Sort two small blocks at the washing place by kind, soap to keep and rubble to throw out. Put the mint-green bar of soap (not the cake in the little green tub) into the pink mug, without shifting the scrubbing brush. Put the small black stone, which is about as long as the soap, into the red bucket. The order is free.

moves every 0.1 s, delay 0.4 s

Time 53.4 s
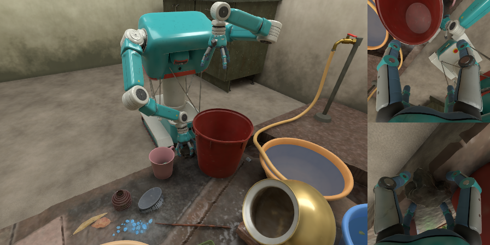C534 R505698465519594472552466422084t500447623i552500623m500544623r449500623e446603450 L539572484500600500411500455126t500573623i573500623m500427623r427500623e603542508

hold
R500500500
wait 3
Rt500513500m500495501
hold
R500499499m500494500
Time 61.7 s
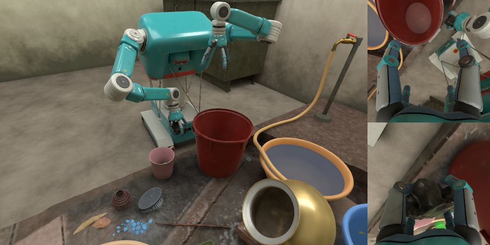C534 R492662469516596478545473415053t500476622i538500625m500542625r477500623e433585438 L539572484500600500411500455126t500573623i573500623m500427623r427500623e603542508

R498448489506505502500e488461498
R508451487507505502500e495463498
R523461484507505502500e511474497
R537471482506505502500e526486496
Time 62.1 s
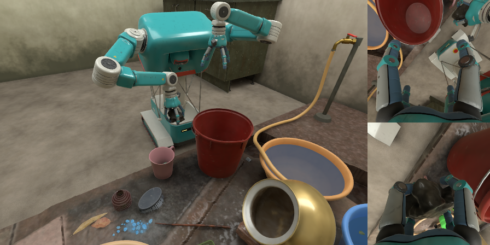C534 R488639465511598485541482410052t500476622i538500625m500542625r477500623e426567434 L539572484500600500411500455126t500573623i573500623m500427623r427500623e603542508

R545484483505504502500e537497496
R549493484505503501500e542502498
R550498484504503501500
R550497484504503501500
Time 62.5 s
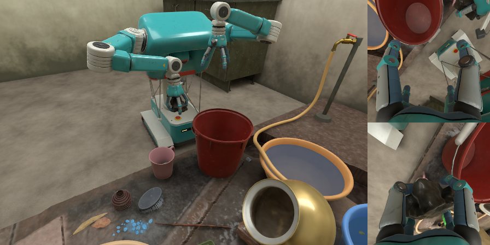C534 R495621459508600494534492406052t500476622i538500625m500542625r477500622e425552433 L539572484500600500411500455126t500573623i573500623m500427623r427500623e603542508

R549499485504503501500
R549503485504504501500
R545513486504504501500
R539524489503503500500
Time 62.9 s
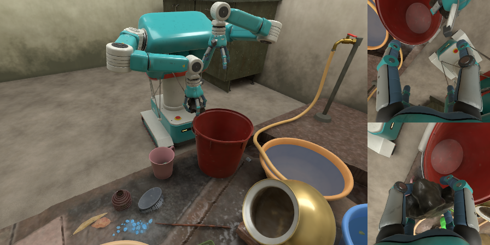C534 R519619451504600502529501404052t500476622i538500625m500542625r477500622e447553433 L539572484500600500411500455126t500573623i573500623m500427623r427500623e603542508

R526537494
R514545499500501500500e518526512
R505550501e511527510
R501550503e507529510
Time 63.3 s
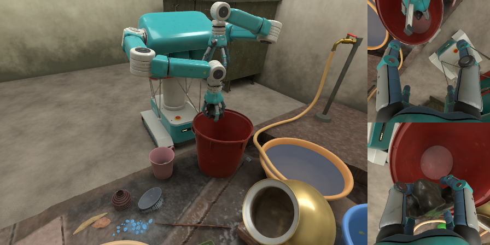C534 R537624447502600508524507403052t500476622i538500625m500542625r477500622e462557437 L539572484500600500411500455126t500573623i573500623m500427623r427500623e603542508

R499551504e505530512
R499549505e507529515
R499550505e508530517
R499549504e510530520
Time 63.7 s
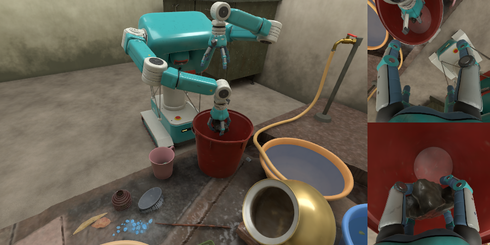C534 R543645446502600509523508403052t500476622i538500625m500542625r477500622e472569442 L539572484500600500411500455126t500573623i573500623m500427623r427500623e603542508

R499545504e510528522
R499538504e511524523
R499530503e510519521
R500521502e509514517
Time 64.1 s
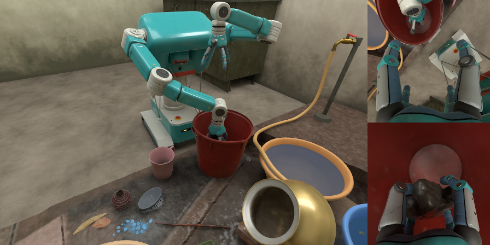C534 R542668448502600509523508403052t500476622i538500625m500542625r477500622e475582449 L539572484500600500411500455126t500573623i573500623m500427623r427500623e603542508

R500515501e508510515
R500512502
R500505501
hold
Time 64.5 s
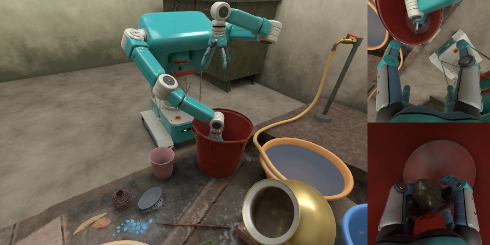C534 R542684450502600509523508403052t500476622i538500625m500542625r477500622e479593459 L539572484500600500411500455126t500573623i573500623m500427623r427500623e603542508

hold
hold
R500501501500501500500t500501500i496500500m500493500r500500501
R500503503499502501500t500501500i499500500m500499500r501500500
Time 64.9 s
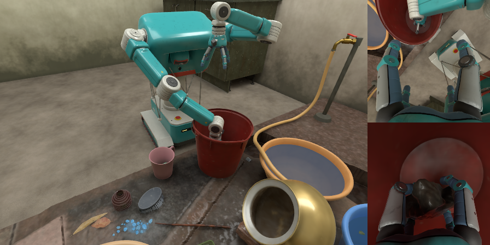C534 R542689450503600509523508403052t500476622i538500625m500542625r477500622e482596465 L539572484500600500411500455126t500573623i573500623m500427623r427500623e603542508

R500503504499503502500t500498500i501500500m500501500r499500500
R501502503499503501500t500497500i503500500m500502500r498500499
Rt500495500i503500499m500503499r497500499
R500498501t500488500i506500499m500505499r488500499
Rt500480500i513500498m500512498r477500499
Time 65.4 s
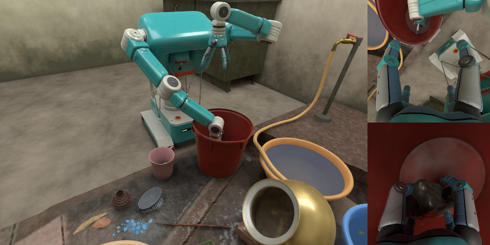C534 R542691451502600508521507403054t500477622i539500625m500544625r476500623e484597468 L539572484500600500411500455126t500573623i573500623m500427623r427500623e603542508

Rt500475501i521500497m500520497r466500498
Rt500474499i517500498m500520497r474500499
Rt500484499i507500499m500510499r487500500
Rt500494499i498500500m500499500r498500500
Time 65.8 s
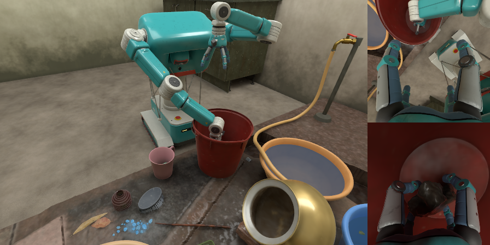C534 R542692452501600508519507402068t500470623i545500625m500552625r470500623e485598469 L539572484500600500411500455126t500573623i573500623m500427623r427500623e603542508

Rt500501501m500494501r501500501
Rt500502501m500492501
Rm500493500
R500497500m500493500
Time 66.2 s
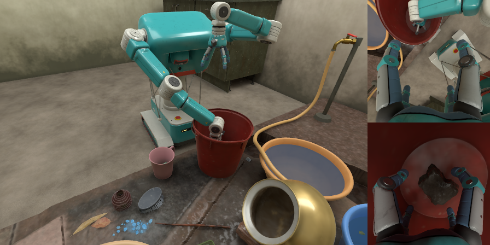C534 R542691451501600507519507402118t500439622i562500622m500571622r440500622e484598468 L539572484500600500411500455126t500573623i573500623m500427623r427500623e603542508

R500490499
R501480498
R500470497499500501500
R500461497499499501500
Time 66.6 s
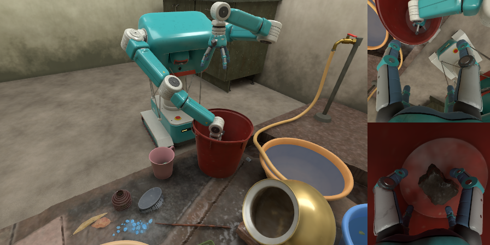C534 R542691452501600507519507402107t500441623i559500623m500562623r441500623e484598468 L539572484500600500411500455126t500573623i573500623m500427623r427500623e603542508

R500454496499499500500e487471470
R500450496498499500500
R500449496
R500448496499499500500
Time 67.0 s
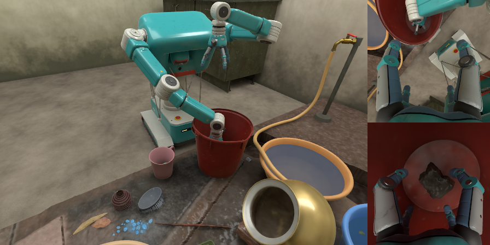C534 R542682450500600506519506402104t500441623i559500623m500559623r441500623e479591458 L539572484500600500411500455126t500573623i573500623m500427623r427500623e603542508

R501448495499499500500
R501448495e495469488
R500449496498500501500e496468490
R500449496498499501500e497470492
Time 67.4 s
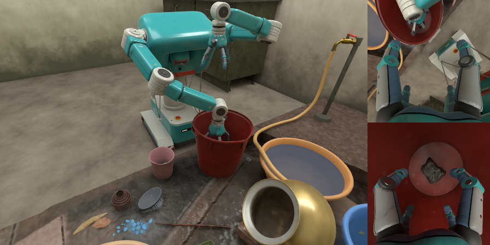C534 R542661448501600504521504402104t500441623i559500623m500559623r441500623e474578447 L539572484500600500411500455126t500573623i573500623m500427623r427500623e603542508

R500452496499499500500e497473493
R500456496499499500500
R500466497
R501476498499500500500
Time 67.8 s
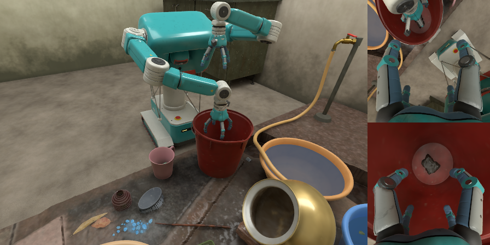C534 R543639446500600502522502402104t500441623i559500623m500559623r441500623e472564442 L539572484500600500411500455126t500573623i573500623m500427623r427500623e603542508

R500488499
hold
hold
hold
